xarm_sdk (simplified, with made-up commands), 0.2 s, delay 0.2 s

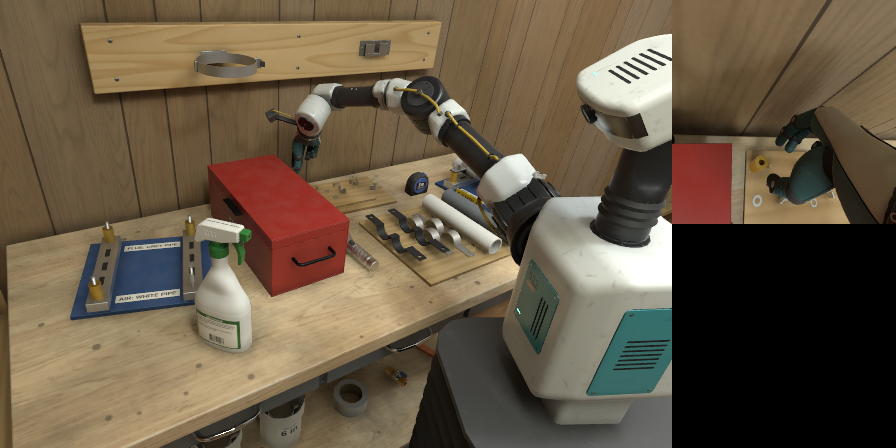R 422 -749 99, 11 3 -99, -3 -100 -3, 36, tips 15 22 124, 24 72 125, 6 72 125, -10 40 66, -22 39 59. Base. Camera 432 449 666, -10 -84 -53, -99 7 8
arm.set_servo_cartesian([422.2, -749.0, 98.8, -178.2, -6.3, -1.8])
arm.set_gripper_position(314)
arm.move_thumb(14.6, 21.6, 124.4)
arm.move_index(24.0, 72.1, 124.9)
arm.move_middle(6.3, 72.1, 124.9)
arm.move_ring(-10.2, 40.3, 65.8)
arm.move_little(-21.8, 39.0, 59.3)
base.move(0.0, 0.0, 0.0)

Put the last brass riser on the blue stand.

arm.set_servo_cartesian([434.3, -756.3, 67.4, -179.9, -7.2, 2.4])
arm.set_gripper_position(315)
arm.move_thumb(14.7, 22.2, 124.4)
arm.move_index(24.0, 71.4, 124.9)
arm.move_ring(-10.2, 40.2, 65.2)
arm.move_little(-21.5, 38.9, 59.3)
base.move(0.2, 0.0, 0.0)
